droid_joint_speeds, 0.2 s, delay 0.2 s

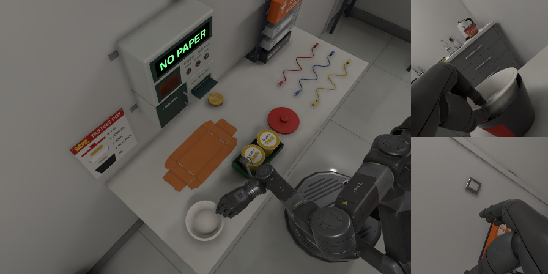R joints 110 38 -55 115 -136 86 -24, 506 -93 624, 69 72 2, 71 -68 -18, 96, tips 15 -12 123, 21 106 124, 4 106 125, -13 107 122, -28 104 102. L joints 76 114 -110 116 14 -87 128, 154 721 106, -6 51 -86, 12 -85 -52, 0, tips 15 -37 124, 16 -52 126, 6 -45 63, -10 -43 55, -22 -42 51. Torso joints 254. Base. Camera -75 881 1124, 46 -21 -87, -42 -91 0

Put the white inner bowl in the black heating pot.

[0.00, 0.00, 0.00, 0.00, 0.00, 0.00, 0.00, 0.00, 0.000, 0.000, 0.000, 0.000, 0.000, 0.000, 0.000, 0.000, 0.000, 0.000, 0.000, 0.000, 0.000, 0.000, 0.000, 0.00, -0.02, -0.01, -0.01, 0.00, -0.01, 0.02, 1.00, -0.010, 0.046, 0.010, -0.005, -0.030, 0.010, 0.000, 0.000, 0.000, 0.000, 0.000, 0.000, 0.000, 0.000, 0.000, 0.000, 0.000, 0.000, 0.00]
